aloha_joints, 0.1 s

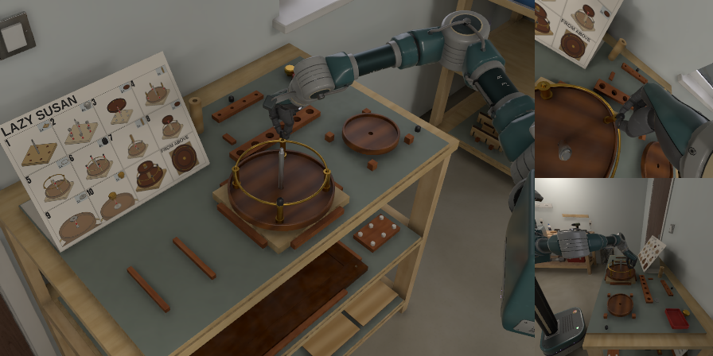R joints 110 58 -115 95 -114 75 -102, 600 -334 143, -7 2 -100, 79 -60 -7, 3, tips 15 34 124, 16 59 126, 6 45 63, -10 42 56, -22 41 51. Torso joints 648. Base. Camera 302 715 1066, 22 -68 -70, -95 -30 0
[1.924, 1.016, -2.000, 1.666, -1.982, 1.301, -1.783, 0.03, 0.015, 0.034, 0.124, 0.016, 0.059, 0.126, 0.006, 0.045, 0.063, -0.010, 0.042, 0.056, -0.022, 0.041, 0.051, 0.648, 0.000, 0.000, 0.000]

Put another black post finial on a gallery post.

[1.911, 1.009, -1.997, 1.643, -1.958, 1.297, -1.802, 0.00, 0.017, 0.047, 0.120, 0.018, 0.046, 0.122, 0.006, 0.045, 0.063, -0.010, 0.043, 0.056, -0.021, 0.041, 0.051, 0.648, 0.000, 0.000, 0.000]
